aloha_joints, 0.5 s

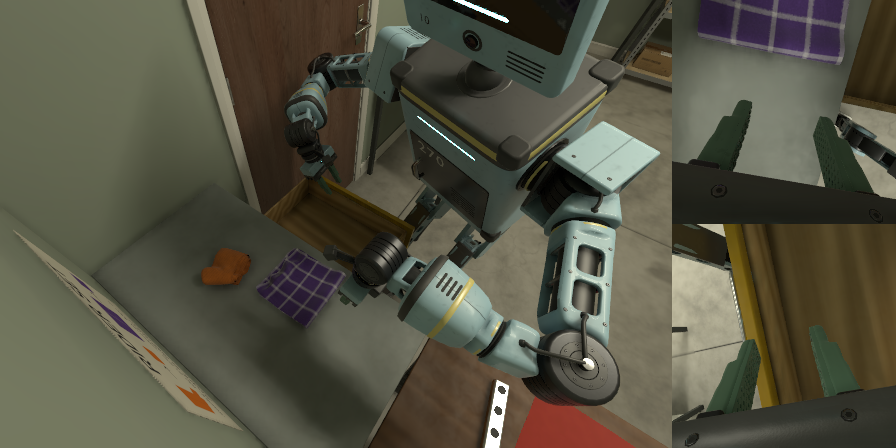R joints 35 68 -31 131 -91 86 -59, 268 -266 837, -30 36 -88, 93 33 -18, 43. L joints 104 38 -85 113 -97 78 4, 454 98 922, 5 -23 -97, -94 -34 3, 53. Torso joints 431. Base. Camera 676 335 1617, -34 -48 -81, -83 56 2
[1.813, 0.667, -1.488, 1.978, -1.699, 1.361, 0.078, 0.48, 0.612, 1.187, -0.547, 2.279, -1.582, 1.502, -1.036, 0.39, 0.431, 0.000, 0.000, 0.000]

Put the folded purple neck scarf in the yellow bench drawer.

[1.783, 0.602, -1.488, 1.766, -1.659, 1.270, -0.078, 0.48, 1.080, 0.837, -0.722, 1.987, -1.606, 1.755, -0.943, 0.51, 0.432, 0.000, 0.000, 0.000]
